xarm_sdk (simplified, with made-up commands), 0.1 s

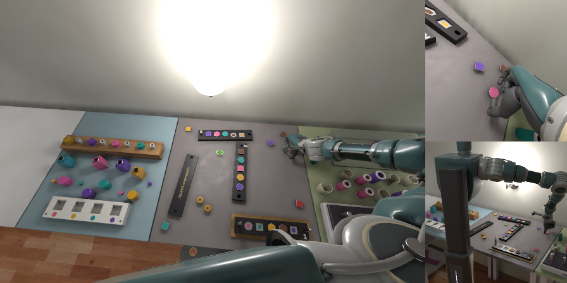R 454 -436 20, 0 0 -100, 99 -16 0, 22, tips 17 21 106, 17 73 108, 6 43 74, -10 40 66, -22 39 59. Base. Camera 120 -18 754, 52 -9 -85, -17 -99 0
arm.set_servo_cartesian([454.5, -436.0, 20.1, -179.7, 0.0, 80.8])
arm.set_gripper_position(194)
arm.move_thumb(16.7, 21.1, 106.3)
arm.move_index(16.6, 72.9, 107.8)
arm.move_middle(6.1, 43.2, 74.2)
arm.move_ring(-9.9, 40.2, 65.7)
arm.move_little(-21.6, 39.5, 59.2)
base.move(0.0, 0.0, 0.0)

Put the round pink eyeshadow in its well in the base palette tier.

arm.set_servo_cartesian([456.6, -436.2, 12.8, -179.7, 0.0, 80.9])
arm.set_gripper_position(196)
arm.move_thumb(16.4, 21.0, 107.0)
arm.move_middle(6.1, 43.2, 74.3)
arm.move_ring(-9.9, 40.2, 65.5)
arm.move_little(-21.5, 39.0, 59.6)
